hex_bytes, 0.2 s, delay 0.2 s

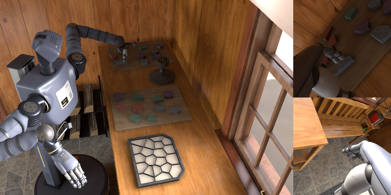R -306 1057 755, 0 100 0, 81 0 -59, 96, tips 15 -12 123, 21 106 124, 4 106 125, -13 107 122, -28 104 102. L -161 1205 1891, 0 100 0, -8 0 -100, 76, tips 15 -2 125, 24 -92 126, 6 -92 125, -10 -40 66, -22 -39 60. Base. Camera 2143, 0 64 76, 100 0 0

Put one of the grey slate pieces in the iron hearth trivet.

8008008008008008000008008008008008008008008008008008008008008008007896518DF81580568735E800800800800800800800800800800800800800800800800800800
